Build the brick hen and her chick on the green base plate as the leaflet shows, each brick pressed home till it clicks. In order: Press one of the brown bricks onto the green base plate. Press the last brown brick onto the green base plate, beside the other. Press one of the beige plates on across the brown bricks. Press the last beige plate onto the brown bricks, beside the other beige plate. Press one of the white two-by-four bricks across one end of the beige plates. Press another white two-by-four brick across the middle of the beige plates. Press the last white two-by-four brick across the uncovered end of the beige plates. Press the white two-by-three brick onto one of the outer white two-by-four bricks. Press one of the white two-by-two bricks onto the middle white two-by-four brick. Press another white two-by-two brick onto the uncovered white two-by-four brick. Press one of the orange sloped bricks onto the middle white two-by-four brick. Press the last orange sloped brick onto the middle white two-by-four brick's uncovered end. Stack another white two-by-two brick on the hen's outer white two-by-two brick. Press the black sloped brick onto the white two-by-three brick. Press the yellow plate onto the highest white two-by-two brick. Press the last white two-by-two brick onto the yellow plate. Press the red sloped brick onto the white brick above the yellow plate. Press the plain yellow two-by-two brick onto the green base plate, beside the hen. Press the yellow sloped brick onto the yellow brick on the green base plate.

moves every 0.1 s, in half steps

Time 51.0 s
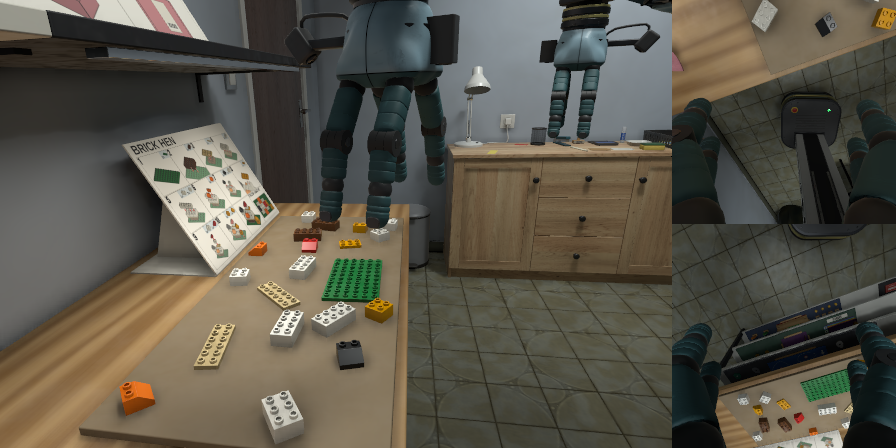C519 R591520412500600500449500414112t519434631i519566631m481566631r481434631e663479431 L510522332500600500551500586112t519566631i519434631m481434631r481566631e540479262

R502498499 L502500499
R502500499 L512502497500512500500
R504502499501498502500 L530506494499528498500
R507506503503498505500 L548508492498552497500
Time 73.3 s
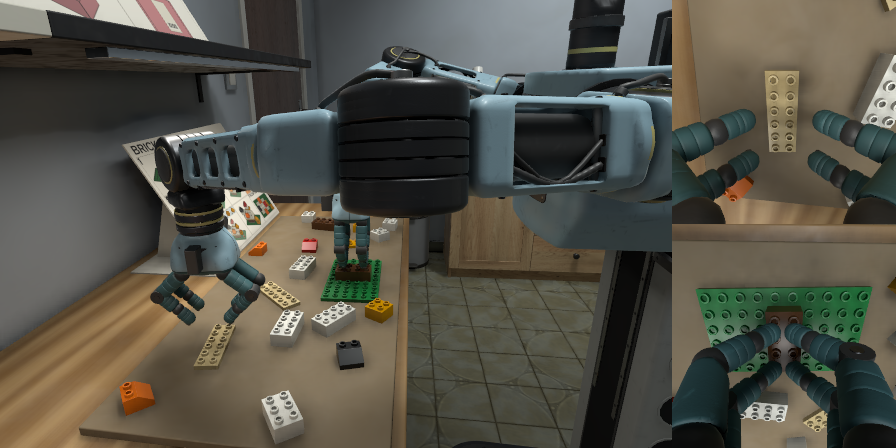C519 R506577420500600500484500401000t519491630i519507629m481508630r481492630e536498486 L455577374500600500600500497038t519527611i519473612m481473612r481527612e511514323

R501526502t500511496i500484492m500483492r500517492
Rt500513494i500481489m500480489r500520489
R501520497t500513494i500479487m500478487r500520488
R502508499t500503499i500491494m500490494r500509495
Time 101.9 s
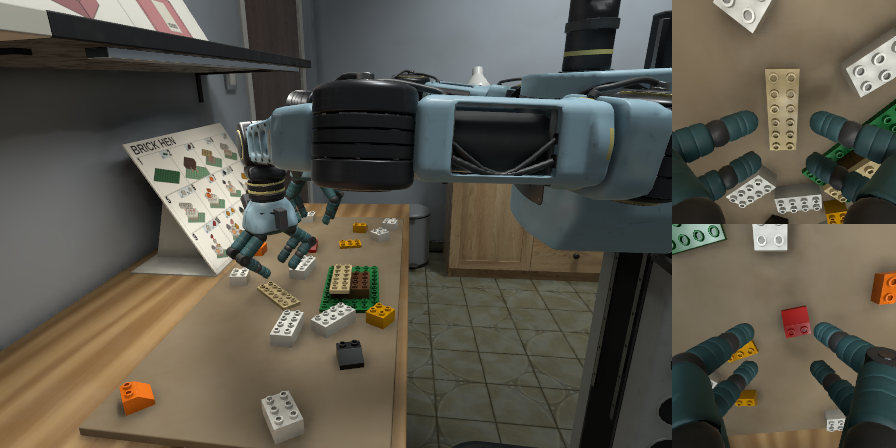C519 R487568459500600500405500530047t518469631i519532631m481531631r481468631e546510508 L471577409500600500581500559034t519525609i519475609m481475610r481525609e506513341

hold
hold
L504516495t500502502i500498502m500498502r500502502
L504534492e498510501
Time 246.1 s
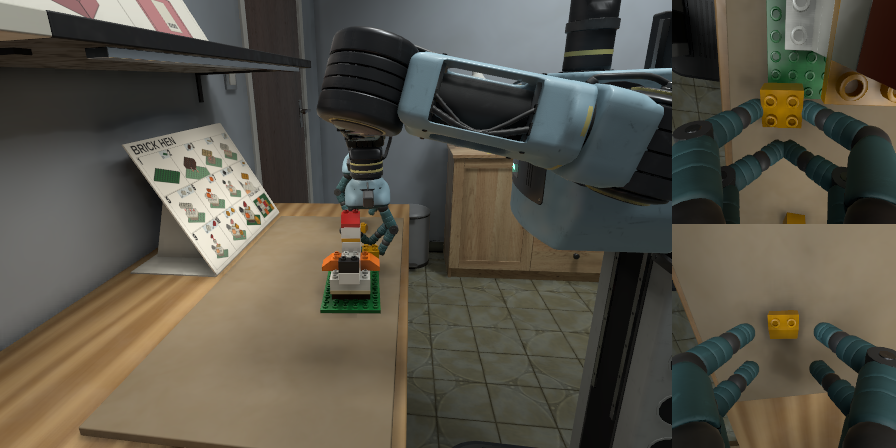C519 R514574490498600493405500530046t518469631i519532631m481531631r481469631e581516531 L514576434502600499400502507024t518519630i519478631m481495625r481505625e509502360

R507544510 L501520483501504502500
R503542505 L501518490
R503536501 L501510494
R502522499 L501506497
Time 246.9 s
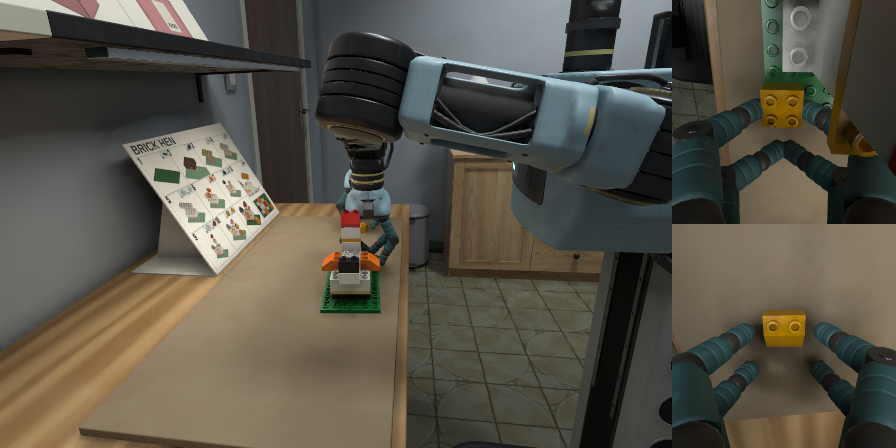C519 R514583492498600493405500530046t518469631i519532631m481531631r481469631e582518531 L514580432501600499400501509024t518519630i519478631m481495625r481505625e508504359

L501516497
L501520497
L501522497503500501500
L501520497
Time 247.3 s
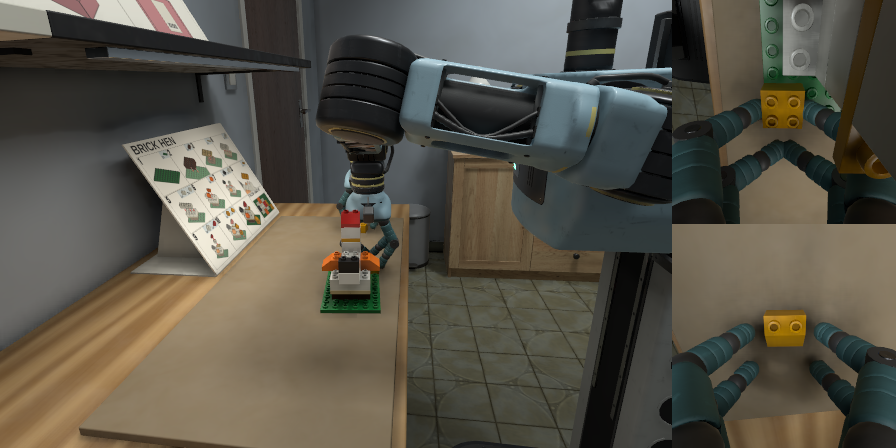C519 R515583491498600493405500530046t518469631i519532631m481531631r481469631e582518531 L514582432501600500400501509024t518519630i519479630m481495625r481505625e508505359

Lt500466482i500547467m500530477
hold
hold
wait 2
R497498499
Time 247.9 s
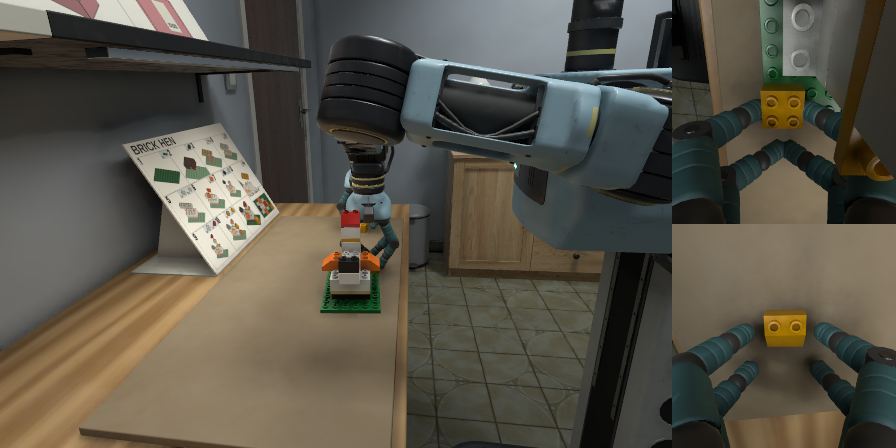C519 R515583491498600493405500530046t518469631i519532631m481531631r481469631e582518531 L514582432501600500400500509024t518519630i519479630m481495626r481505625e508505359

hold
hold
hold
Rt500506500i500494500m500494500r500506500 L502510499502500499500t500474487i500539478m500524483r500477483
Rt500512500i500488500m500488500r500512500 L502502499500500500500t500491497i500515495m500509495r500491495
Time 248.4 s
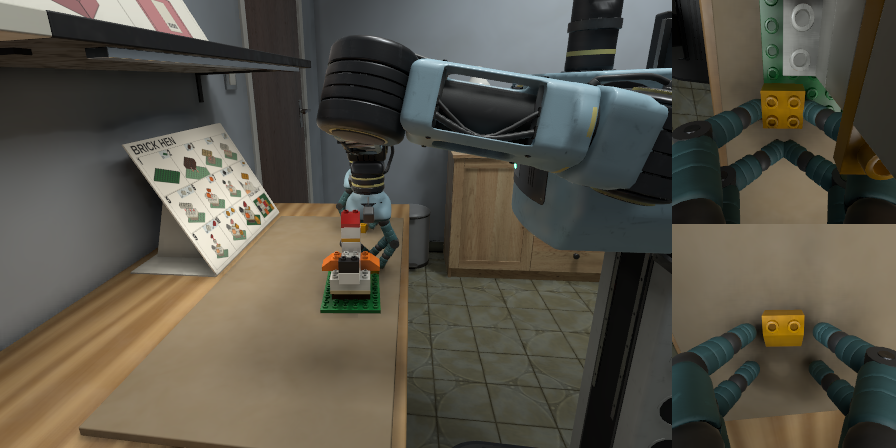C519 R514583492498600493405500530042t518472631i519529631m481529631r481471631e582518531 L514582432501600500400501509024t518519630i519479630m481495626r481505625e508505359

Rt500512500i500488500m500488500r500512500 L502498499t500501500i500499500m500499500r500501500
R501494497t500511500i500488500m500488500r500512500 L502494499500500500500t500503500i500497500m500497500r500503500
R502478496t500508497i500487496m500488496r500512496 L503476501t500505500i500496500m500495500r500504500
R502458489t500524488i500462479m500466480r500533481 L502452503t500511500i500490500m500483503r500516503
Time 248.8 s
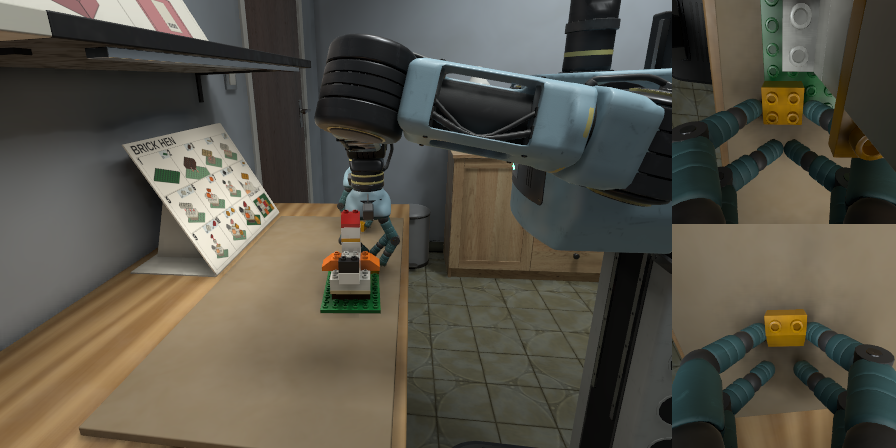C519 R514581491498600493405500530027t518480631i519523632m481514630r481486629e582518531 L514580432501600499400501509033t518524630i519475631m481491626r481509626e508504359

R503446462499496503500t500537475i500447456m500454459r500545460 L502420513t500510501m500481504r500519504
R503446428499492503500t500539472i500446450m500460459r500540460 L500396522t500505501i500496500m500483504r500518504
R501456393501488502500t500541471i500444447m500462462r500538462e443476483 L495374511m500489503
R500468370501486502500t501540472i500444446e421472471 L488362486i500502500r500506501
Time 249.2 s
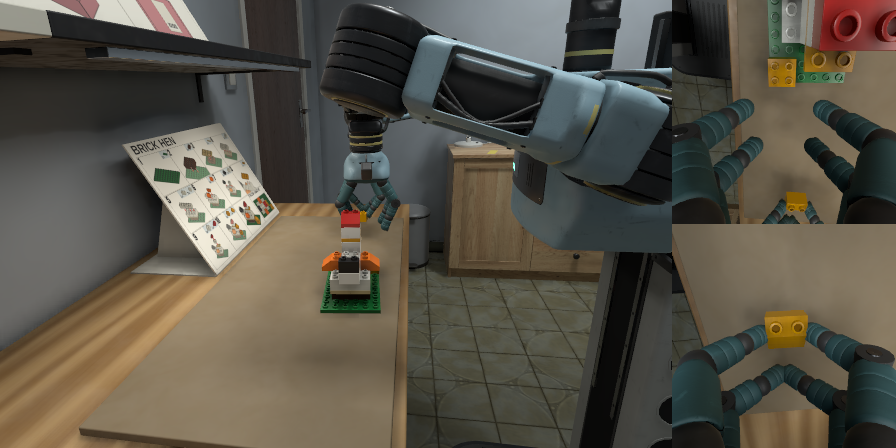C519 R514573479497600493403499526024t518482629i519522631m481504625r481495625e578516530 L513561435501600500400501509046t518531631i519469631m481473631r481527630e510498360

R500478356501484504500 L476372439r500504501
R501488353501482504500 L467396400m500498500
R503496356501482504500 L459434366
R501504365499484503500 L458464350e516496362
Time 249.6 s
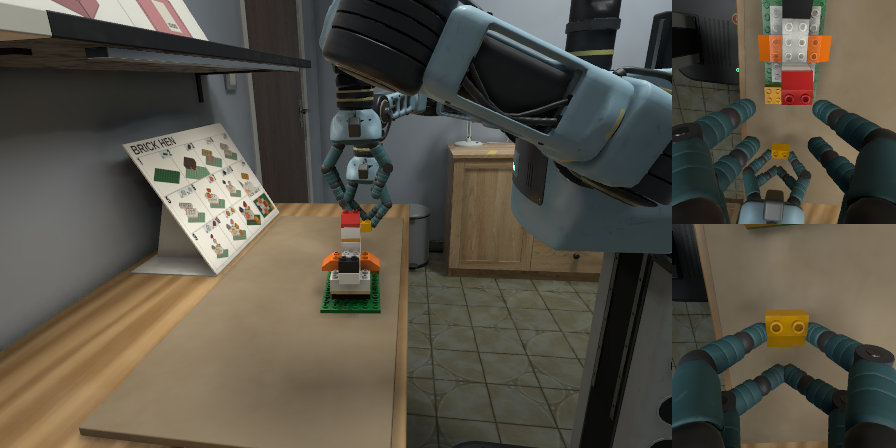C519 R514571454495600495401496515024t520482629i519522631m481504625r481495625e561511522 L507544418501600500400501509045t518530631i519470631m481470631r481530631e512491344

R502510384498488504500 L457492346498500501500
R501514401498490504500 L460508349
R502516424 L461524351
R503514443498496501500 L462532352
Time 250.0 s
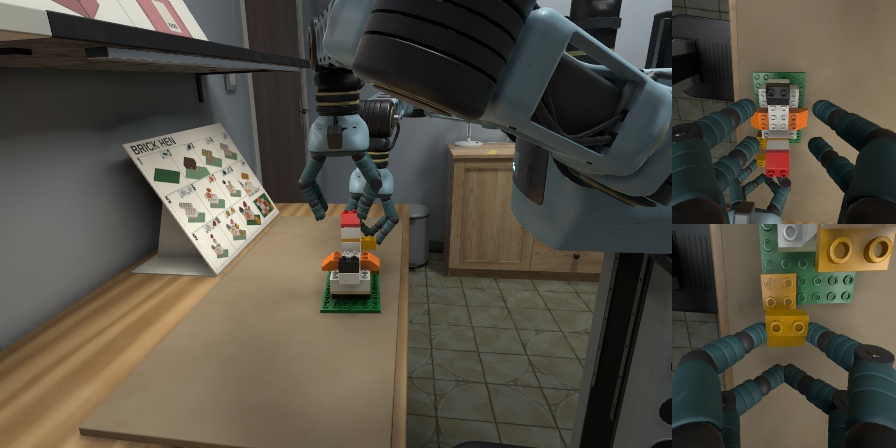C519 R514573437494600494401494510024t520482629i519522631m481504625r481495625e548511512 L500546392500600501400500509044t518530631i519470631m481470631r481530631e517494320

R501510468 L462540352
L464546356
L466550362
Rt499539473i500444445m500462461 L470552371498500501500
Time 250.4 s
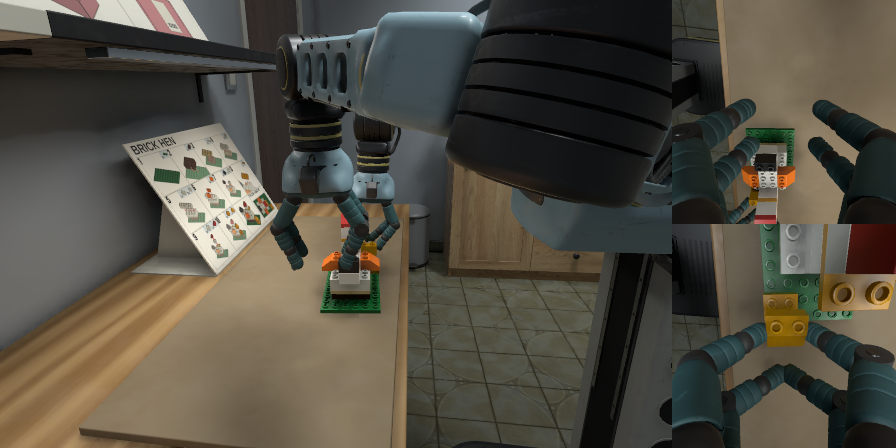C519 R514574434494600493401494509024t520482629i519522631m481504625r481495625e546512509 L493553367500600501400500509044t518530631i519470631m481470631r481530631e527504301

L475550390
R503500501 L480550408
L485544433
L490538456
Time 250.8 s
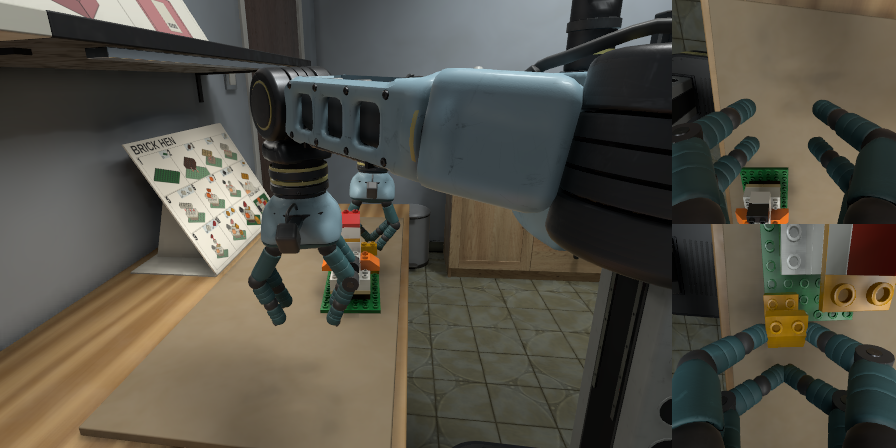C519 R514574434494600493401494509024t519482629i519522631m481504625r481495625e546512509 L489562351500600501400500509044t518530631i519470631m481470631r481530631e537511292

L494524477
L499512491
hold
hold
hold
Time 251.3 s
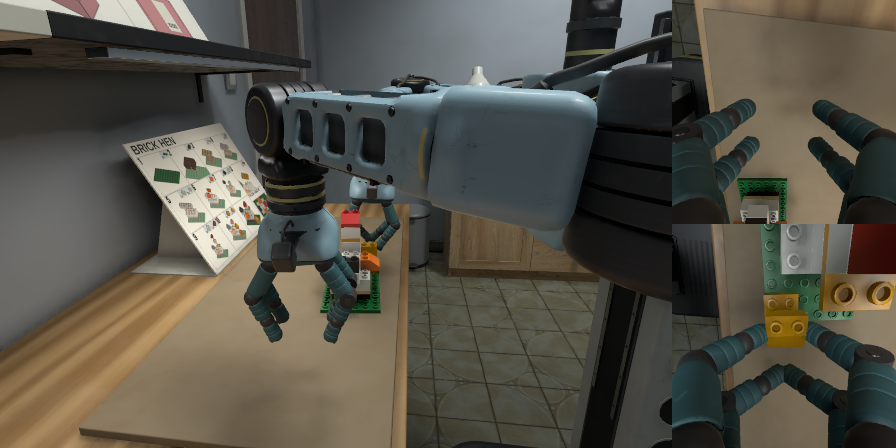C519 R514574434494600493401495509024t519482629i519522631m481504625r481495625e546512509 L489564349500600500400500509044t518530631i519470631m481470631r481530631e538513291

hold
hold
R505500504 L502498503
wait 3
L503498501
hold
Rt500539474i501445444
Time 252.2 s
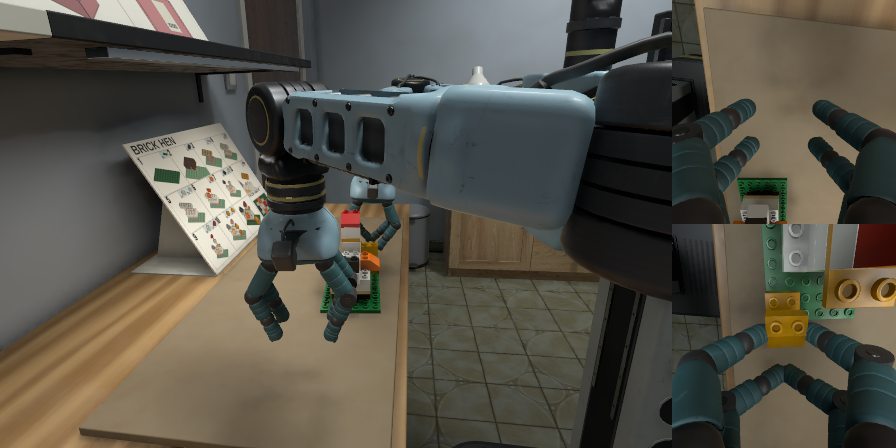C519 R515574435494600493401495509024t519482629i519522631m481504625r481495625e546512509 L489564350500600500400500509044t518530631i519470631m481470631r481530631e538513291

R503500493
R501502487500498500500
R501504483
R502506484
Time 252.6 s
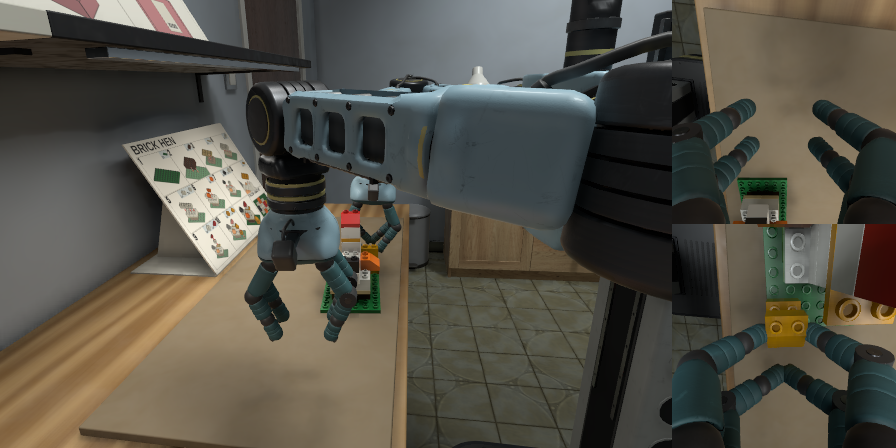C519 R514575432494600493401495508024t519482629i519522631m481504625r481495625e545512508 L489564350500600500400500509044t518530631i519470631m481470631r481530631e538513291

hold
R502504496
R503504501
R503504501
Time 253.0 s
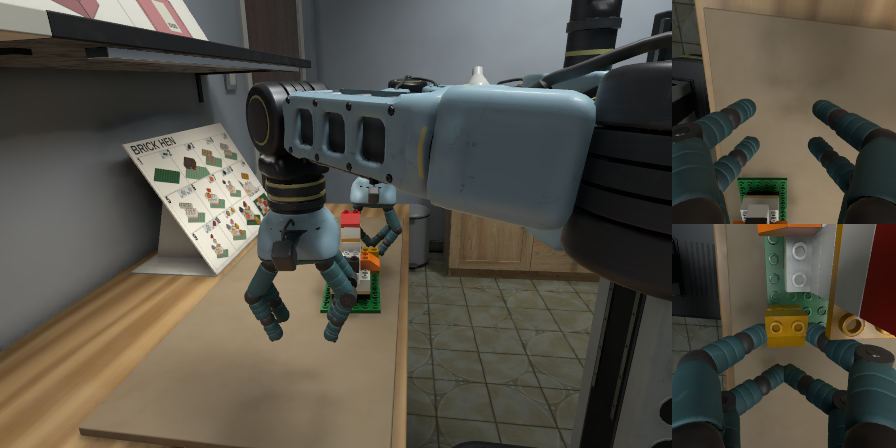C519 R515576431494600493401495509024t519482629i519522631m481504625r481495625e544512507 L489564350500600500400500509044t518530631i519470631m481470631r481530631e538513291

R503504501
R501506502
R501512502501498502500
R501516502
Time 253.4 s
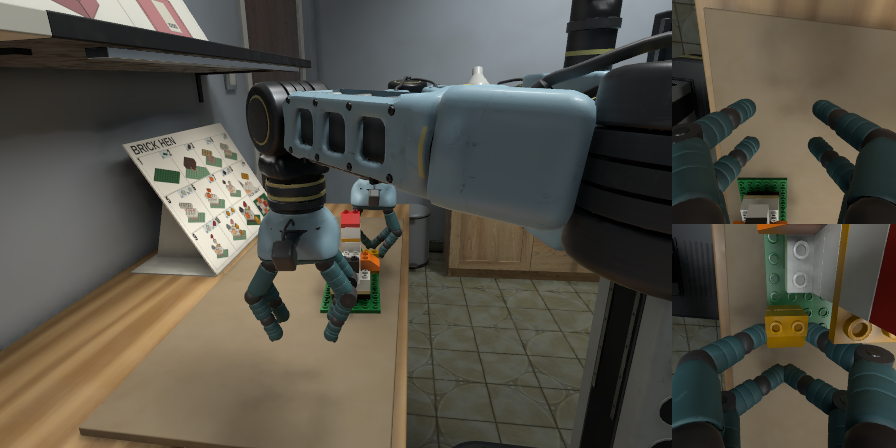C519 R515577431494600493400494508024t519482629i519522631m481504625r481495625e544513507 L489564350500600500400500509044t518530631i519470631m481470631r481530631e538512291

R503520501503500501500
R501524502
R501520502
Rt500540472i500444447
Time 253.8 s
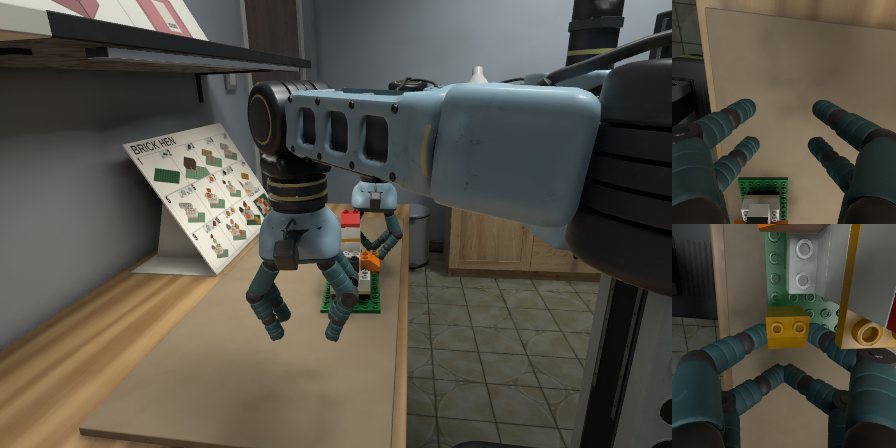C519 R515578431493600493401494508024t519483629i519523631m481504625r481495625e544514506 L489564350500600500400500509044t518530631i519470631m481470631r481530631e538512291

hold
hold
R501508502t500522490i500463481m500477484r500523484
R501502502502500499500t500500501i500499500m500501500r500501500
R501500502t500498500i500502500m500502500r500498500
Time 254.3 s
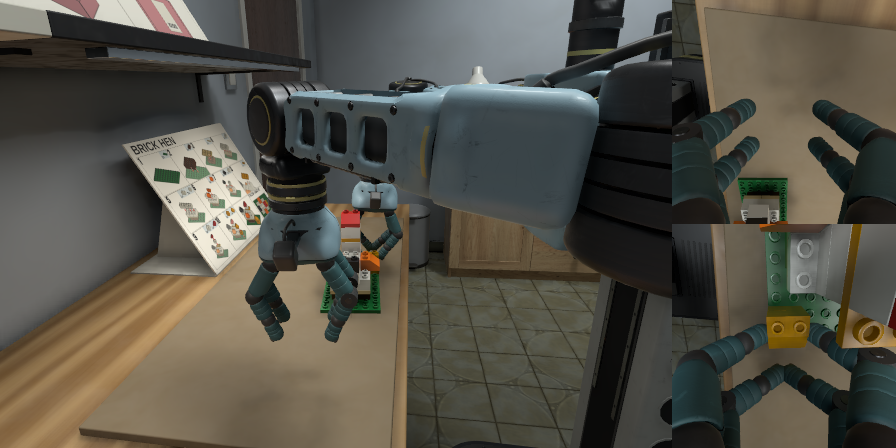C519 R515578431493600493401494508025t519482629i519524631m481505626r481495626e544514507 L489564350500600500400500509044t518530631i519470631m481470631r481530631e538513291

R501494502t500496500i500504500m500504500r500496500
R504478502500500500500t500491500i500509500m500514502r500485502
R506458508t500488501i500509500m500517504r500482504e509476506
R511442531t500491501i500504500m500518504r500483504 Le498492504
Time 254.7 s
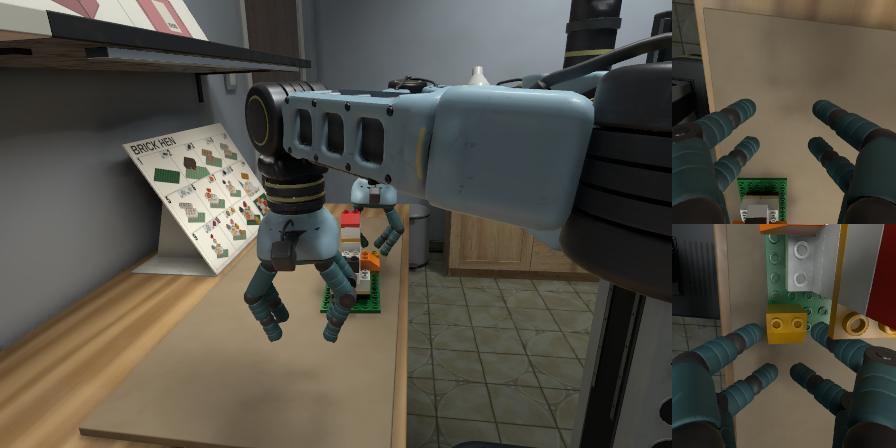C519 R515574432493600493400494508041t519473629i519531631m481516628r481484628e544512507 L489564350500600500400500509044t518530631i519470631m481470631r481530631e538513291

R516432557t500497501i500499500m500513503r500488503
R523424581m500508502r500492502
R526422593t500501501
R526428593m500503501
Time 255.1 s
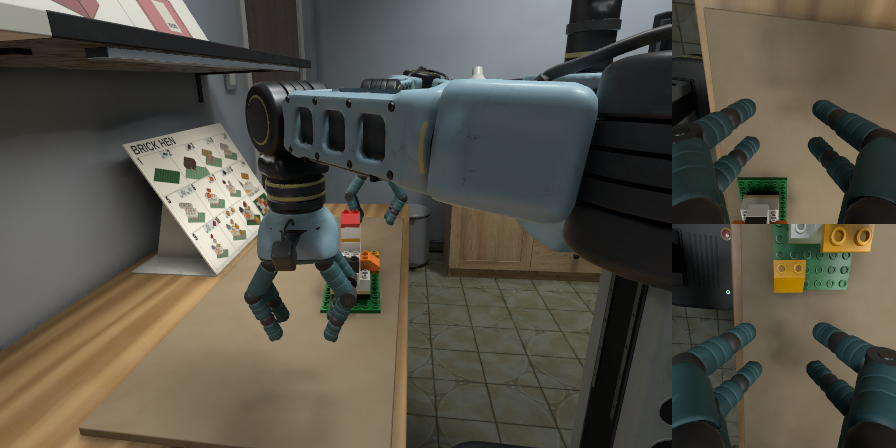C519 R518562444493599493401493508044t519470631i519531631m481528631r481472631e555508517 L489564350500600500400500509044t518530631i519470631m481470631r481530631e538512291

R525440584
R522458572
R517474558
R511486538
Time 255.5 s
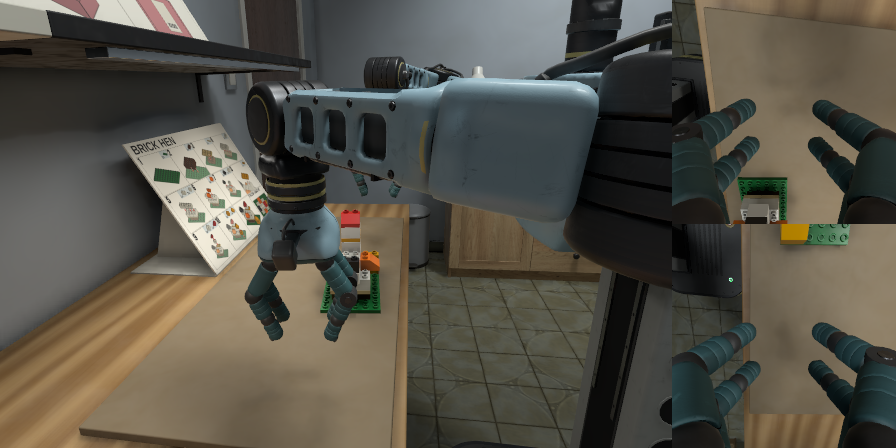C519 R521553457493599493401494508044t519470631i519530631m481530631r481471631e567507524 L489564350500600500400500509044t518530631i519470631m481470631r481530631e538512291

hold
hold
hold
hold
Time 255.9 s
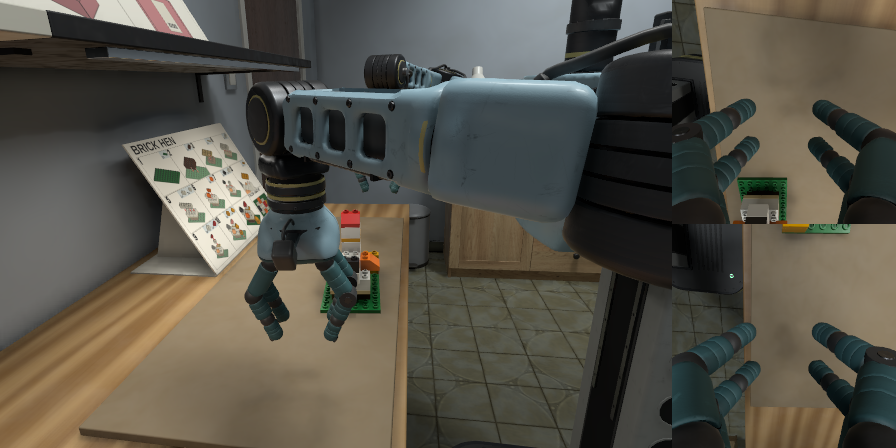C519 R522553459493600493400494508044t519470631i519530631m481530631r481471631e568508525 L489564350500600500400500509044t518530631i519470631m481470631r481530631e538512291

hold
hold
hold
hold
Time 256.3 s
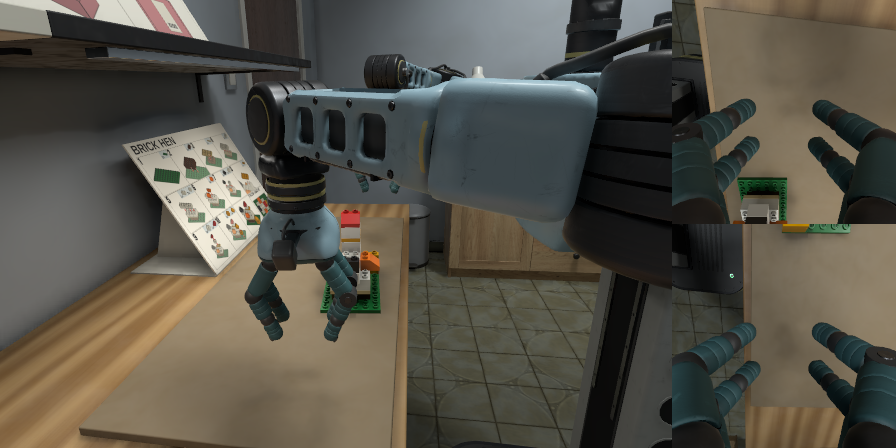C519 R522553459494600493400494508044t519470631i519530631m481530631r481471631e568508525 L489564350500600500400500509044t518530631i519470631m481470631r481530631e538512291

hold
hold
hold
hold
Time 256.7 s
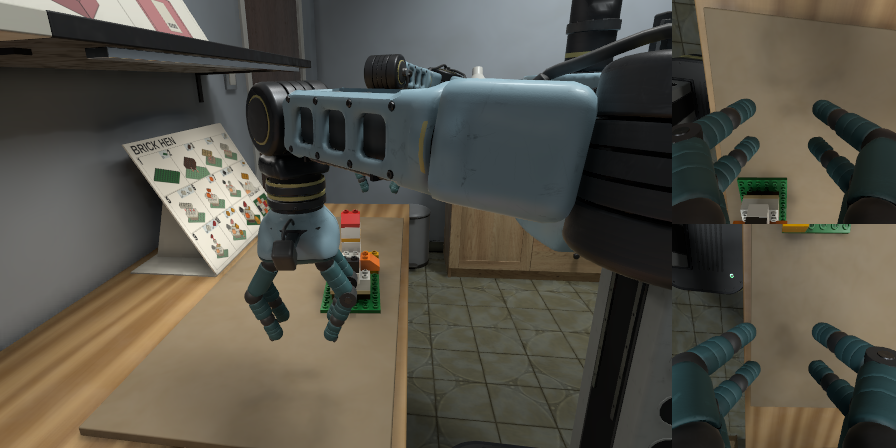C519 R522553459494600493400494508044t519470631i519530631m481530631r481471631e568508525 L489564350500600500400500509044t518530631i519470631m481470631r481530631e538512291

done
